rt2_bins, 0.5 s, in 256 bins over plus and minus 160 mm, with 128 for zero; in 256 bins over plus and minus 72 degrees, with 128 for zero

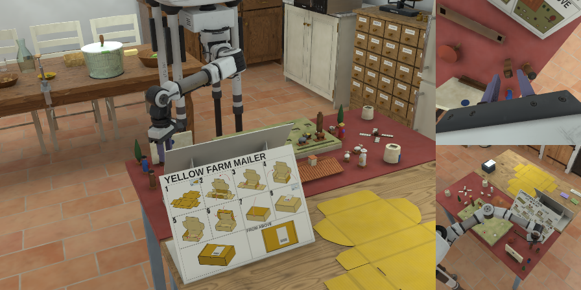R 719 -414 112, 1 0 -100, 65 -76 0, 36. Base. Camera 2059 -751 847, -82 33 -46, 40 92 -5

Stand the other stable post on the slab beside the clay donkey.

0 128 128 95 128 128 128 171 128 128 128
